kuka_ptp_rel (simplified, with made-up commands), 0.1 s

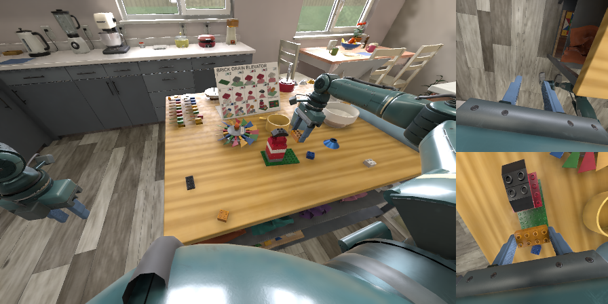R joints 84 65 -89 65 99 -84 -78, 501 -489 935, 3 17 -99, 97 -23 -1, 62. L joints 106 62 -117 112 91 -76 38, 417 295 931, 0 1 -100, -17 -99 -1, 41. Torso joints 404. Base. Head -20 44. Camera 107 -28 1337, 68 -25 -69, -34 -94 0

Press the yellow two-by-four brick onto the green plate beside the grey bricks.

R: PTP_REL {A1 -0.91, A2 -0.88, A3 -2.68, A4 -1.35, A5 1.54, A6 3.05, A7 -1.11}
R: GRIP(52.5)
